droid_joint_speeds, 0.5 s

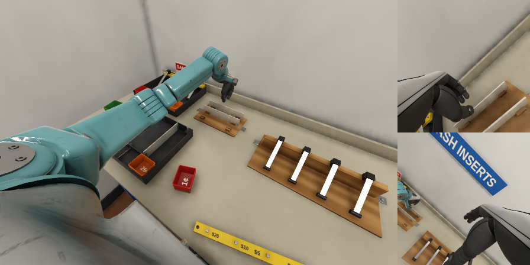R joints 128 -5 -54 54 61 -114 51, 512 12 487, 0 0 -100, 100 0 0, 96, tips 15 -12 123, 21 106 124, 4 106 125. L joints 71 27 -39 61 39 -72 17, 697 293 93, -1 0 -100, -100 -1 1, 17, tips 15 -31 124, 21 -63 125, 4 -63 125. Torso joints 291. Base. Camera 140 47 487, 56 40 -72, 58 -81 0

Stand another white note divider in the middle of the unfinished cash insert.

[0.00, 0.00, 0.00, 0.00, 0.00, 0.00, 0.00, 0.00, 0.000, 0.000, 0.000, 0.000, 0.000, 0.000, 0.000, 0.000, 0.000, -0.04, -0.04, -0.01, -0.08, -0.03, 0.09, -0.01, 0.82, 0.000, 0.000, 0.000, 0.000, 0.000, 0.000, 0.000, 0.000, 0.000, 0.000, 0.000, 0.000, 0.000]
